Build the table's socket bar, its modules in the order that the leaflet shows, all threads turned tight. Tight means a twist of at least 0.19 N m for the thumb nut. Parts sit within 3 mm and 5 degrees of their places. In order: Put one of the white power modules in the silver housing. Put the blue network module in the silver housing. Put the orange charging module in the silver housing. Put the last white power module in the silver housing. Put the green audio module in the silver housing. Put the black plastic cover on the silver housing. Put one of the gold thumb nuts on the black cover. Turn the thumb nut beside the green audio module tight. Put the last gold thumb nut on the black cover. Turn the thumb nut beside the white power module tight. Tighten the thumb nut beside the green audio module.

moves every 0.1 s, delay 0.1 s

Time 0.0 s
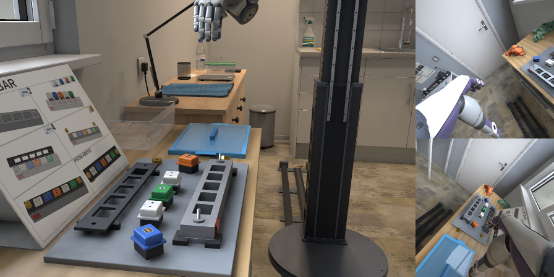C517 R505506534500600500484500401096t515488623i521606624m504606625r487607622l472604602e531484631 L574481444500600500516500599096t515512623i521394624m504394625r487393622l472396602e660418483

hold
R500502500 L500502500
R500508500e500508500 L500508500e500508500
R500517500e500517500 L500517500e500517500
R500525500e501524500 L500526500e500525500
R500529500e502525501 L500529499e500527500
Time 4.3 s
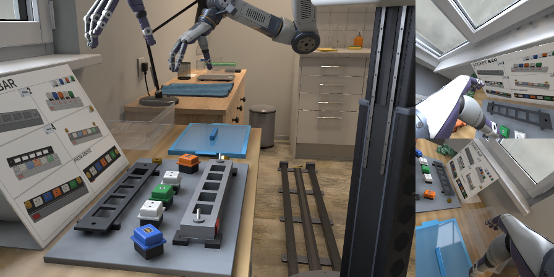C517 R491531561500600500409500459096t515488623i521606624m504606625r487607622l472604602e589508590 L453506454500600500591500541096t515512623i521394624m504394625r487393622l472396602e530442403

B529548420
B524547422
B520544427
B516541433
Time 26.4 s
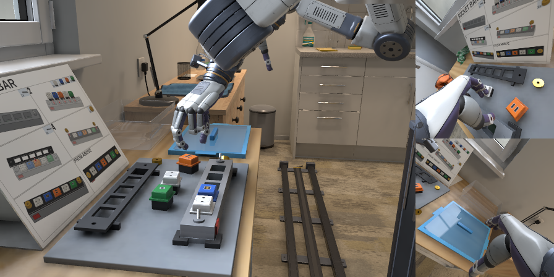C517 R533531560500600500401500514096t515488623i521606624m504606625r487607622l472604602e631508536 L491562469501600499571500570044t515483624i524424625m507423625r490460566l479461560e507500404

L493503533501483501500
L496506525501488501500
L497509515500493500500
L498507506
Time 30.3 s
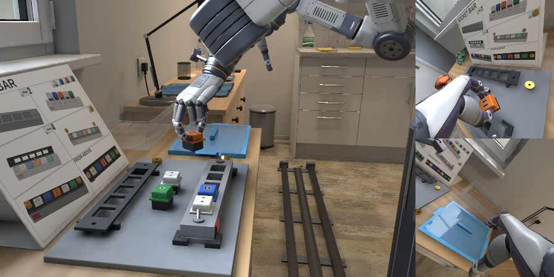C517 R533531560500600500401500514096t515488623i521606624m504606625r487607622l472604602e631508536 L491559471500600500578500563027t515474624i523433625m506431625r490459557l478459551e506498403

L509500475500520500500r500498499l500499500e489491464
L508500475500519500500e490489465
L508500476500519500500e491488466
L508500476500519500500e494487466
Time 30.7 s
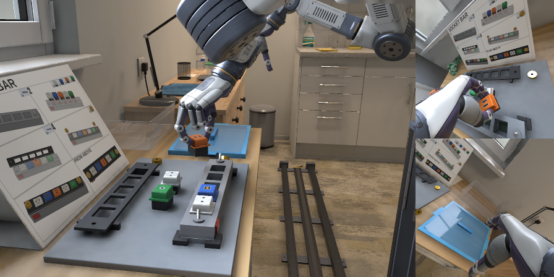C517 R533531560500600500401500514096t515488623i521606624m504606625r487607622l472604602e631508536 L494559462500600500590500543027t515474624i523433625m506431625r490457556l478458551e503496393

L508501475500520499500e495486465
L508500474500520499500e496485465
L508500474500519500500e497484465
L509501474500519500500
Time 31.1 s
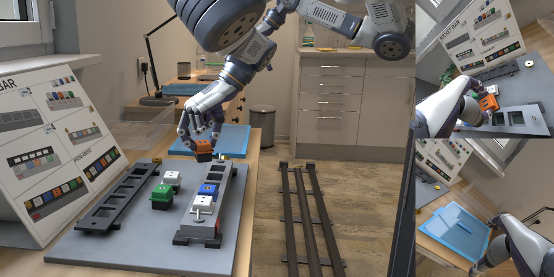C517 R533531560500600500401500514096t515488623i521606624m504606625r487607622l472604602e631508536 L497559453500600500598500519027t515474624i523433625m506431625r490457556l478458551e501491380

L509503474500519500500
L509507474500519499500
L508511478500517500500
L505515485500511500500e503494484
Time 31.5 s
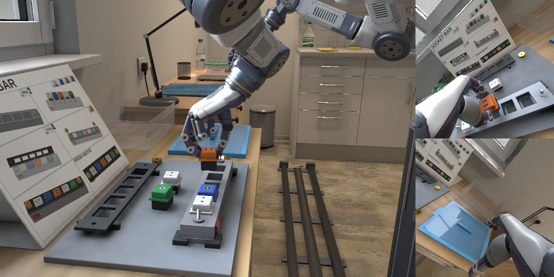C517 R533531560500600500401500514096t515488623i521606624m504606625r487607622l472604602e631508536 L500561442500600500600500491027t515474624i523433625m506431625r490457556l478458551e502484364

L503515493
L500510498
hold
hold
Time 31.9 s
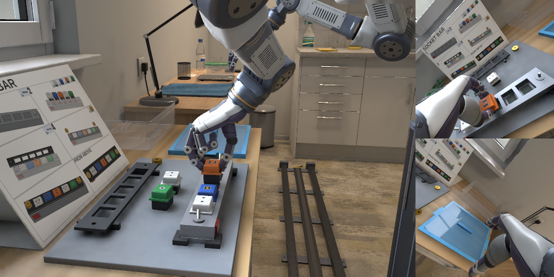C517 R533531560500600500401500514096t515488623i521606624m504606625r487607622l472604602e631508536 L502566439500600500599500484027t515474624i523433625m506431625r490457556l478458551e503484362

L500500500
hold
hold
hold
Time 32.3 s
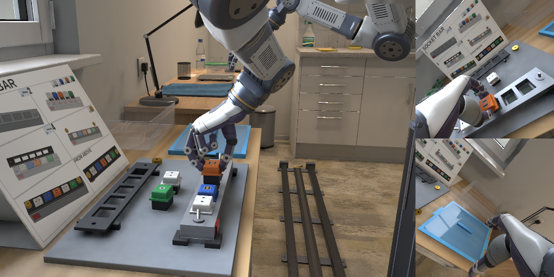C517 R533531560500600500401500514096t515488623i521606624m504606625r487607622l472604602e631508536 L502566439500600500599500484027t515474624i523433625m506431625r490457556l478458551e503484362

L499502500500500501500
L499504500500500502500
L499506500500500502500
L500507500
L500507500
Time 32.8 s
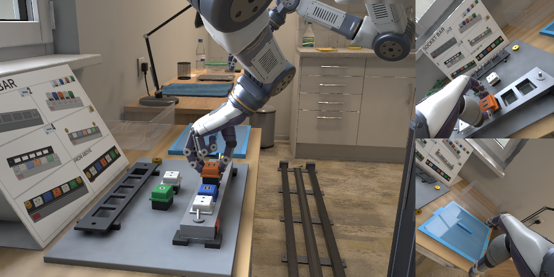C517 R533531560500600500401500514096t515488623i521606624m504606625r487607622l472604602e631508536 L501567439498600500599502484027t515474624i523433625m506431625r490457556l478458551e503485363

L500507500
L500506500
L500506500
L500506500
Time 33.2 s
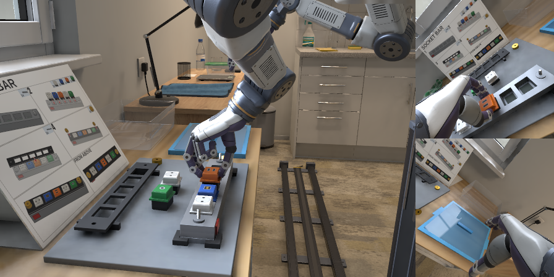C517 R533531560500600500401500514096t515488623i521606624m504606625r487607622l472604602e631508536 L501570439498600500599502484027t515474624i523433625m506431625r490457556l478458551e504486363

L500507500
L500507500
L500506500
L500506500
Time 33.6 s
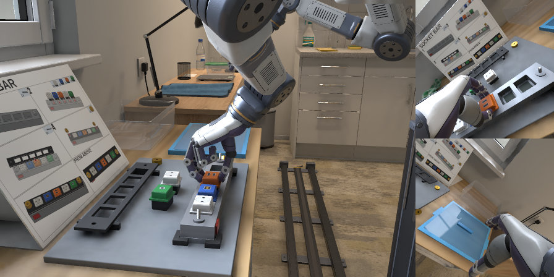C517 R533531560500600500401500514096t515488623i521606624m504606625r487607622l472604602e631508536 L501572439498600500599502484027t515474624i523433625m506431625r490457556l478458551e504488364

hold
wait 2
Lt501491498i500504499m500506498
L500499501t500498500i500501500m500501500e498498502
L500494501t500502500i500498500m500498500e497496501
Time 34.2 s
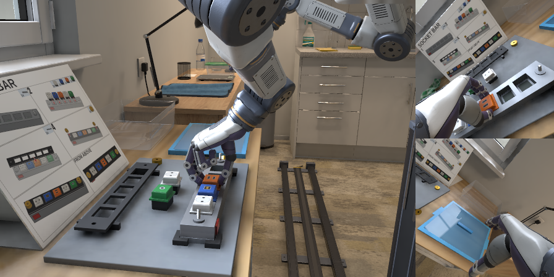C517 R533531560500600500401500514096t515488623i521606624m504606625r487607622l472604602e631508536 L501574439498600500599502484027t515474624i523433625m506431625r490457556l478458551e505488364

L500489501t500504500i500496500m500496500e496493500
L497481501t500507500i500493500m500492500r500501501l500501501e495490497
L493476503500499500500i500493500m500494500r500501502l500500503e493488498
L482476510500498500500i500496500r500502506l500501504e490487504
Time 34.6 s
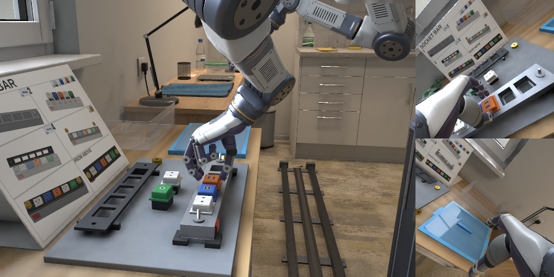C517 R533531560500600500401500514096t515488623i521606624m504606625r487607622l472604602e631508536 L501569440498600500599502484039t515480624i524427625m506425626r490458556l478458552e503485363

L471481517500497499500r500501504l501502506e488488511
L464489521500496499500r500503504e488491517
L464496522500496498500r500502503l500500502e489494519
L468500519500497499500r500501503l500500502
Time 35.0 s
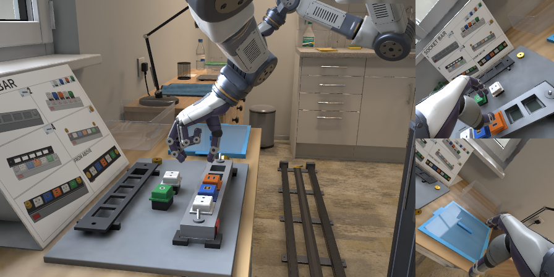C517 R533531560500600500401500514096t515488623i521606624m504606625r487607622l472604602e631508536 L490563446499600500599501488043t514482624i524424625m506424626r490460562l478460558e499481369

L474503516500498499500
L483506510500499500500
L489508506500499500500r500499501l501501501
L495507503r500499501
